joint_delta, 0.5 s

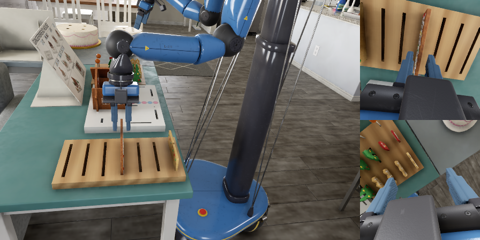R joints 35 -1 117 0 -96 -17, 414 -449 253, 28 -20 -94, -32 -94 10, 94. L joints 16 4 91 -10 -93 78, 442 359 130, -2 17 -98, 100 9 0, 26. Torso joints 816. Base. Camera 378 1033 549, -13 -86 -50, -99 10 9

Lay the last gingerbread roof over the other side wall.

L507505445500551501500 B500500500
